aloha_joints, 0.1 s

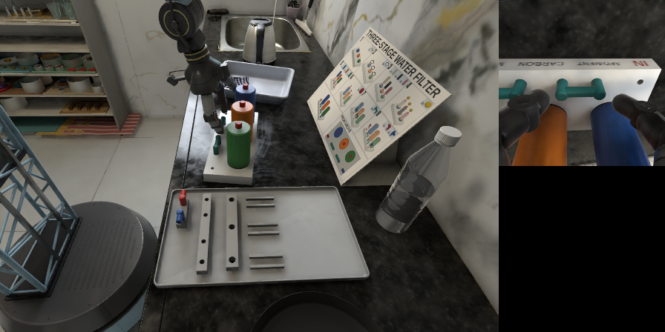R joints 1 60 8 122 17 -18 -94, 617 60 73, 26 3 -96, 19 98 8, 67, tips 0 -47 176, 30 123 159, 0 44 179, -30 122 159. Torso joints 766. Base. Camera 618 -618 516, 9 72 -69, 99 -10 3
[0.020, 1.047, 0.132, 2.122, 0.302, -0.306, -1.640, 0.44, 0.000, -0.047, 0.176, 0.030, 0.123, 0.159, 0.000, 0.044, 0.179, -0.030, 0.122, 0.159, 0.766, 0.000, 0.000, 0.000]

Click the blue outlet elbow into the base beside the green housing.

[0.035, 0.996, 0.128, 2.151, 0.267, -0.274, -1.657, 0.31, 0.000, -0.035, 0.176, 0.030, 0.125, 0.157, 0.000, 0.033, 0.179, -0.030, 0.125, 0.157, 0.766, 0.000, 0.000, 0.000]
